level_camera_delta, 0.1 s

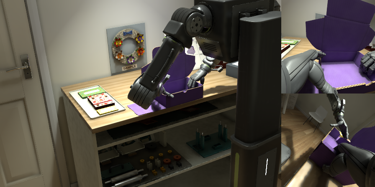R 259 730 1680, -11 99 -6, -89 -12 -44, 14, tips 13 29 102, 17 52 104, 3 57 104, -10 63 102, -23 57 91. L 83 687 1586, 60 64 47, 56 8 -82, 81, tips 11 30 90, 17 -103 97, 4 -104 96, -11 -104 93, -24 -101 75. Base. Camera 1597, -3 40 92, 100 7 0

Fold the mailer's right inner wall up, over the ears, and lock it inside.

R501499501501500498486t501514496i500491498m500495499r500497500l500497500 L501501500499500499500t500500500i500497497m495498499r502506503l500500500 B500500500
